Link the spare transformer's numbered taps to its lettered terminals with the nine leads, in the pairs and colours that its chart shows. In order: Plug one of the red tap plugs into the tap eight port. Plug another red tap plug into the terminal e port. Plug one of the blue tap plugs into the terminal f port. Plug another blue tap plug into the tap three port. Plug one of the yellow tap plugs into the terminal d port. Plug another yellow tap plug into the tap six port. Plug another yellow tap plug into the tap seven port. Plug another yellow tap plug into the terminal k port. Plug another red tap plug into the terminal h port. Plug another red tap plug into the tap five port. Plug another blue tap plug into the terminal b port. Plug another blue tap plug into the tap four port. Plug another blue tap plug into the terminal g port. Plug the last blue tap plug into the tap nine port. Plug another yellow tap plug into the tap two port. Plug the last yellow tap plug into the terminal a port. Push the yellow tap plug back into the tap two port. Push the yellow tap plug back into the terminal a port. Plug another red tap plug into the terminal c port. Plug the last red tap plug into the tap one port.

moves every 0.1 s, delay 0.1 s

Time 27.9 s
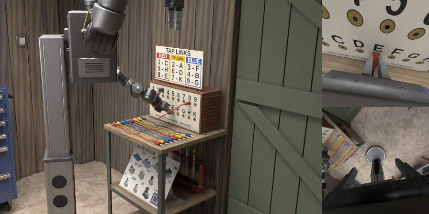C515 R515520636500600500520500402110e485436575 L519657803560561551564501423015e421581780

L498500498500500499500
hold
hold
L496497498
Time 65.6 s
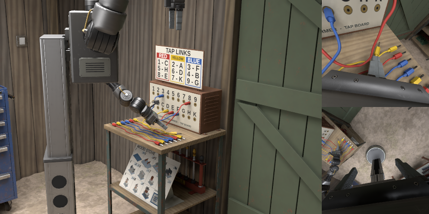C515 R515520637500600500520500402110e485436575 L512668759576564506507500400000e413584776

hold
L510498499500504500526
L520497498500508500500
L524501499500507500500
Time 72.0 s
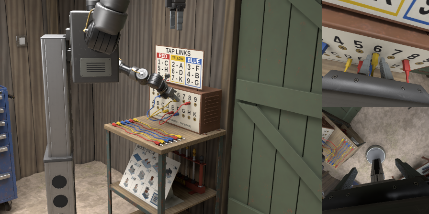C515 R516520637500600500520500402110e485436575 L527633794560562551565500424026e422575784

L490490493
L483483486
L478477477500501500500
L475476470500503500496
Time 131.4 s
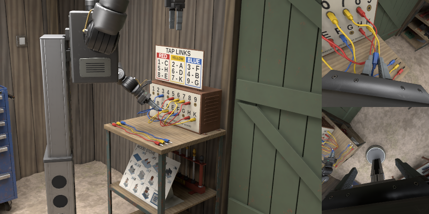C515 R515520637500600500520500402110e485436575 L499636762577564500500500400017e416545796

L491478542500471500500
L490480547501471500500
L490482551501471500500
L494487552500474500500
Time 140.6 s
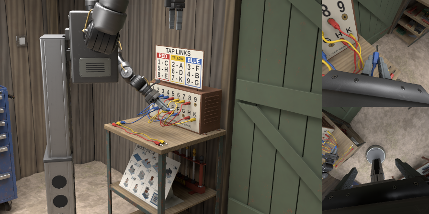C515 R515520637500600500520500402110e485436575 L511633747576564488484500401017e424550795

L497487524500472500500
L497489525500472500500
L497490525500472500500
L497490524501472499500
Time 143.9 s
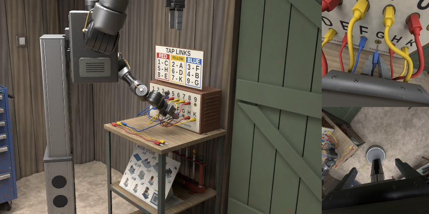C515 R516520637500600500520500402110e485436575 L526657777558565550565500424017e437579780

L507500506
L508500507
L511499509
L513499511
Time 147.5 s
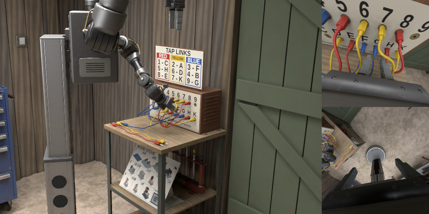C515 R515520637500600500520500402110e485436575 L520642773558564550565500424026e453553789

L473474481499498501500e516474503
L472478487499496501500e517473500
L468485500497492502500e485494507
L464491511496488503500e448517512
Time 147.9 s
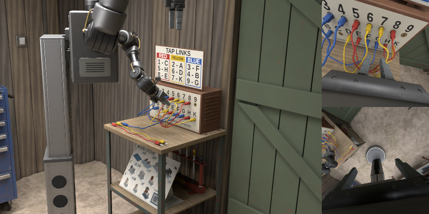C515 R516520637500600500520500402110e485436575 L509632766556565551568500426026e455545791

L463496518495487503500e435529509
L470497520496488503500e449532500
L476499521496489502500e464533494
L480501520497489502500e475530492
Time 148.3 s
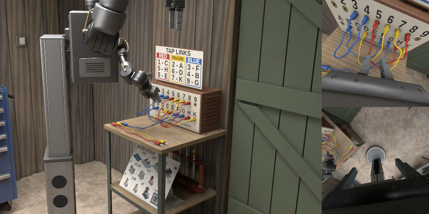C515 R515519637500600500520500402110e485436575 L496630772543571555579499439026e433557792

L479503520497489503500e479525491
L475504522497487503500e480519492
L470506523496484503500e475516493
L468507524497482503500e471512494
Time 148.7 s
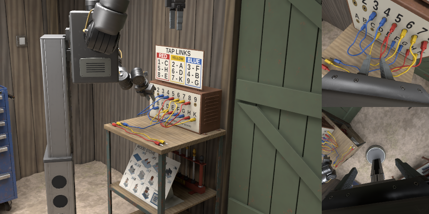C515 R516520636500600500520500402110e485436575 L486631780531576557589499454026e424566789

L466511524498478503500e475506496
L467515520500474502500e485503498
L473519513503472502500e495505497
L478521507505472502500
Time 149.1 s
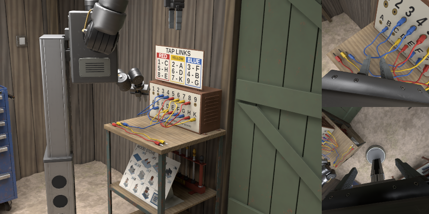C515 R515520637500600500520500402110e485436575 L473636789509578562599501485026e416568787

L481523502506472502500
L483524500506472501500
L483524499506473501500
L483524499506473501500
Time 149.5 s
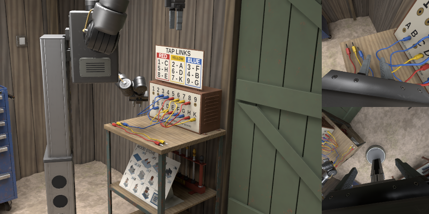C515 R516520637500600500520500402110e485436575 L465645790481572566597503524026e421576783

L485523498506474501500e497532477
L487522498506476501500e483537470
L483527500505479502500e484536468
L484531503504482501500
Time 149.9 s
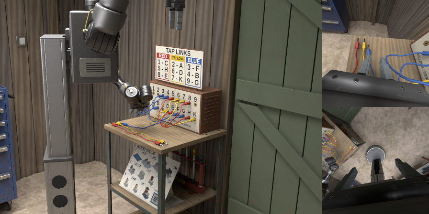C515 R516520637500600500520500402110e485436575 L459655790457566561582501557026e418589772

L489532504503489500500
L494528505
L498518503
L500507501
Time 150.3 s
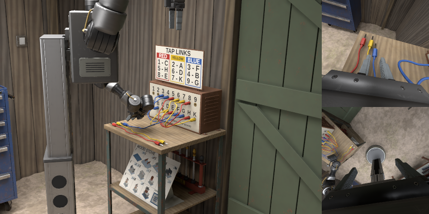C515 R516520637500600500520500402110e485436575 L454667792448564557574500567026e419597764

hold
L500499500500500500500
hold
hold
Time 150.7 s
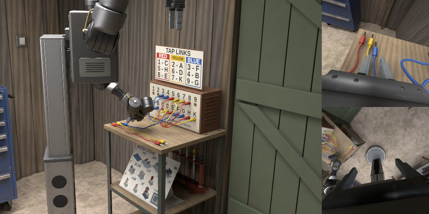C515 R515520637500600500520500402110e485436575 L454668792448564557574500567026e419597764

L494502507500496500500
L488505514500493500500
L484509516500494500500
L486512513
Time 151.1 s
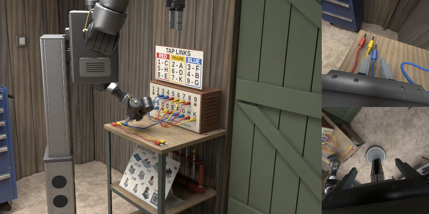C515 R516520637500600500520500402110e485436575 L451670796445564553569500572026e418599762

L490515509
L495516504
L498511501
L500504500500500500474
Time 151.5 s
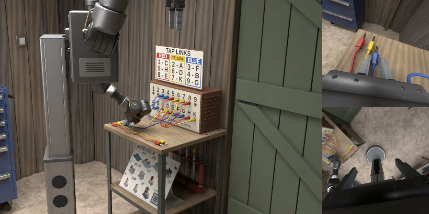C515 R515520637500600500520500402110e485436575 L448676798444564553569500572026e417602757

hold
hold
hold
L500498500
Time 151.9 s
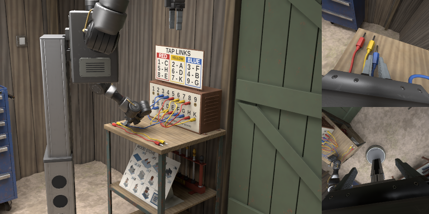C515 R515520637500600500520500402110e485436575 L448676799444564553569500572016e417602757

L500486500
L503474499500502500500
L511465495500510499500
L519463490500519500500
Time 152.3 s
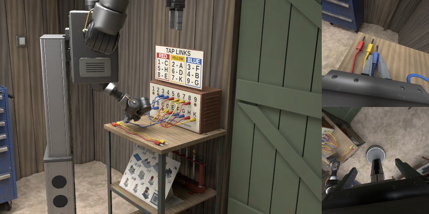C515 R516520637500600500520500402110e485436575 L450667798448564556573499568016e414596765

L525463486500525500500
L528464484500527501500
L530466483500528501500
L530466483500529500500e512465528
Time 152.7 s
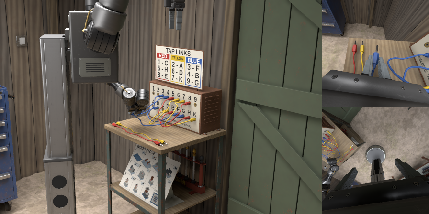C515 R515520637500600500520500402110e485436575 L461653792472564572593500537016e416582778

L530467483499529500500e512465525
L531466483499529500500
L535468480499529500500
L540470476500529500500
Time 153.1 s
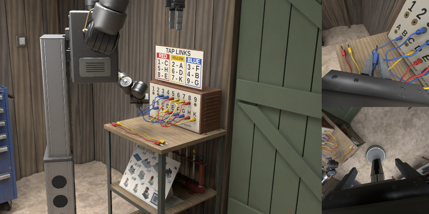C515 R515520637500600500520500402110e485436575 L473639784502564577600500497016e421569787

L545475473500527500500
L549479471500525500500
L551484470499522500500
L551487470500519500500
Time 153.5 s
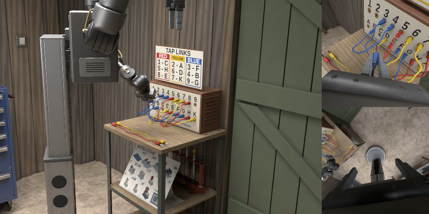C515 R515520637500600500520500402110e485436575 L492630773528564571593500463016e428567788

L552488470500519500500
L551488470500519500500
L551489469500518500500
L551490470500518499500
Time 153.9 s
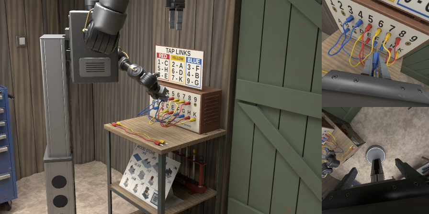C515 R515520637500600500520500402110e485436575 L514626760546564561580501440016e439572784

L550494476499517499500
L549500483499515500500
L542512497500510500500
L534520510500505499500
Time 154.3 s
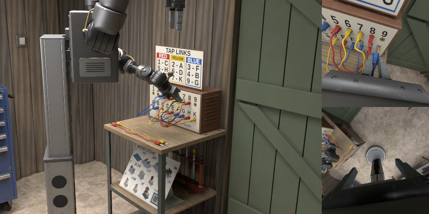C515 R515520637500600500520500402110e485436575 L533626753557564551566501425016e447577779

L526522517e510499498
L519521516e504506495
L509514510e502503497
L503503505500500500500e502499500
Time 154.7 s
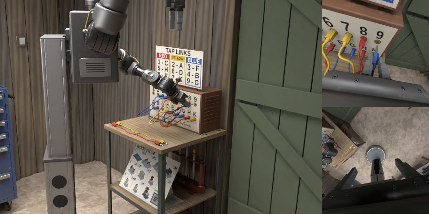C515 R516520637500600500520500402110e485436575 L542634759558564550565500424016e451577777

hold
hold
hold
hold
L502502501501501499500
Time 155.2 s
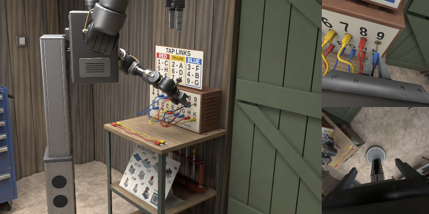C515 R515520637500600500520500402110e485436575 L542634759558564550565500424016e451577778

L505503503
L507502506501501499500
L508501507
L510500509
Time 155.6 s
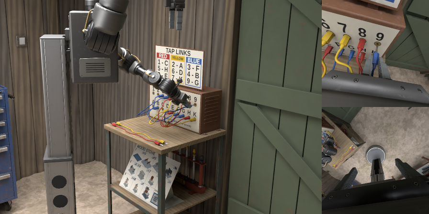C515 R516520637500600500520500402110e485436575 L544635761559563550564500423016e452575778

L512500511
L513500511
L515500513501500499500
L518501516
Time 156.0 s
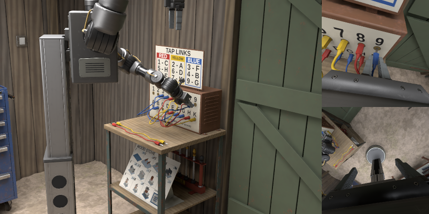C515 R514519636500600500520500402110e485436575 L547635764559564550564500423015e453576777

L519501517501500498500
L516502514
hold
hold
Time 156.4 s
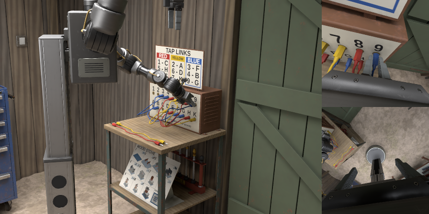C515 R514519636500600500520500402110e485436575 L550634767559563550564500423015e454576777

hold
L511502509
L513502511501500498500
hold
L512502510
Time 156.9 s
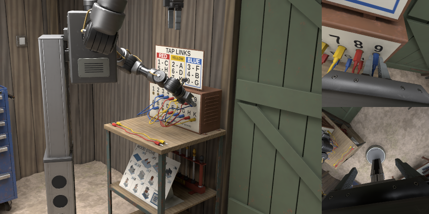C515 R514519636500600500520500402110e485436575 L550634767559563550564501423015e455576776

L506502505500500499500
L500502500500500499511
L499502498
L499502498500501500500
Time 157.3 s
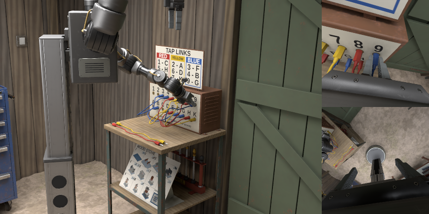C515 R516520637500600500520500402110e485436575 L550634767560563550565500424015e454576777

hold
L498496498
L490490493
L482482486
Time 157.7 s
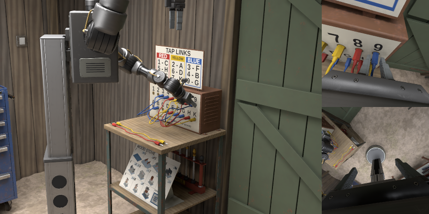C515 R515520636500600500520500402110e485436575 L550634766560563550564500423026e453576777

L474476481500499500500
L467474481500497500500
L458480492500491500500
L452489504500486500500
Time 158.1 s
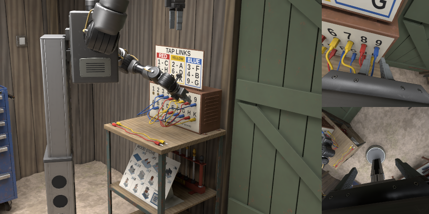C515 R516520637500600500520500402110e485436575 L538625759559563551566500425026e445577779

L448498515500481500500
L448504523500479500500
L447508526500478501500
L448509526499478501500
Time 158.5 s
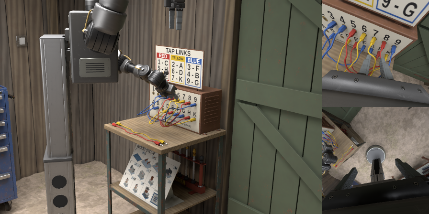C515 R515520637500600500520500402110e485436575 L517624766544563564583500444026e435576782

L447508525500478500500e477494506
L447508525500478500500e478491507
L448507524500478500500
L448509524500477501500
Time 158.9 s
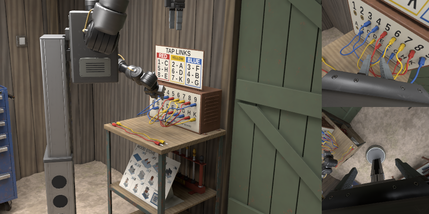C515 R515520637500600500520500402110e485436575 L496627776522564574596499472026e425573785

L448511523500477501500
L448515522500476500500
L450521519500475500500
L453526516500474500500
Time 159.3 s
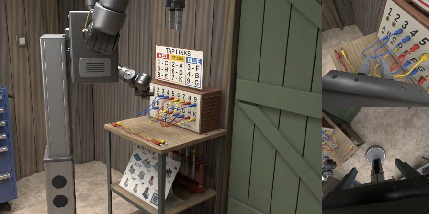C515 R515520637500600500520500402110e485436575 L475633785497564577600499505026e416573785

L455533511500473500500
L458537509500473501500
L460540506500473501500
L462541506500474500500
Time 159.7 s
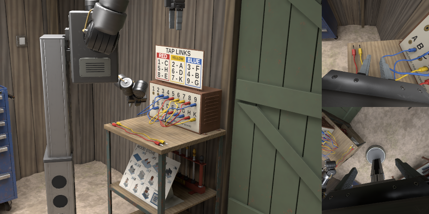C515 R515520637500600500520500402110e485436575 L457646790468564570591500541026e410582778

L470540505500479500500
L477539506500485500500
L486534505500493500500
L493527504
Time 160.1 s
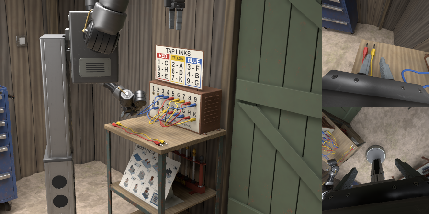C515 R515520637500600500520500402110e485436575 L445663793450564558576500565026e407593767

L498516502
L500506501
hold
hold
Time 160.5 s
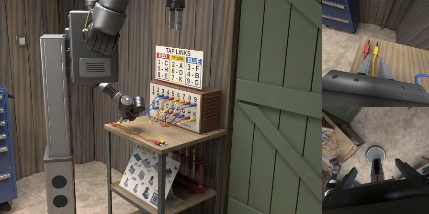C515 R516520637500600500520500402110e485436575 L444669794450564558576500565026e407595765

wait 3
L501499500
hold
L501500500
hold
hold
L492501510
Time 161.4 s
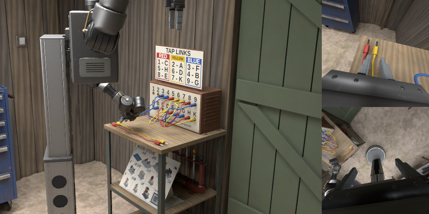C515 R515520637500600500520500402110e485436575 L444669794451565558576500565026e407595765

L485504518
L484508519501501500500
L488513514
L493515508
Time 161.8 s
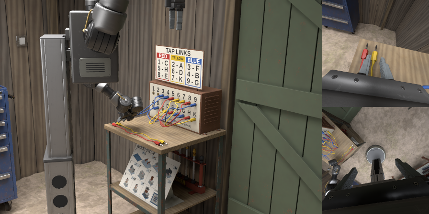C515 R515520637500600500520500402110e485436575 L439671800451564559577500564026e403596762

L497514503
L500509501
L500504500500500500474
hold
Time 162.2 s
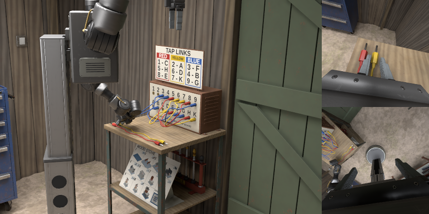C515 R516520637500600500520500402110e485436575 L438676802451564559577500564026e404599759

hold
hold
L500497500
L500487500
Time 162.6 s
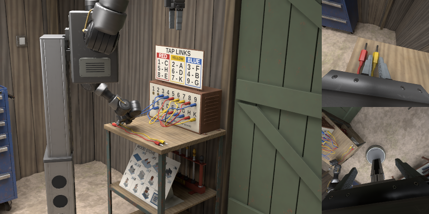C515 R515520637500600500520500402110e485436575 L438676802451564559577500564017e404598760

L501474501500502500500
L505465503500510500500
L510461505500518500500e490464535
L513462505500524500500
